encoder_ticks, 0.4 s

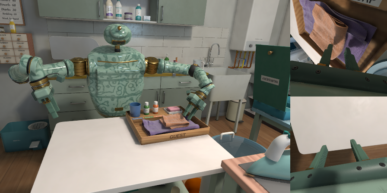R joints 97 65 -67 96 -118 122 -100, 516 -340 165, -1 30 -95, 100 2 0, 60. L joints 82 78 -75 102 139 -71 36, 504 324 65, 17 -62 -76, -1 77 -63, 31. Torso joints 210. Base. Camera 1315 -215 495, -89 31 -32, 32 95 4
3153,2791,1291,3140,706,3435,913,60,2976,2940,1192,3212,3627,1236,2458,31,210,0,0,2048

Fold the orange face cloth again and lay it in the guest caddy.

3153,2791,1291,3139,706,3435,913,60,3105,2950,1248,3191,3657,975,2637,64,210,0,0,2048
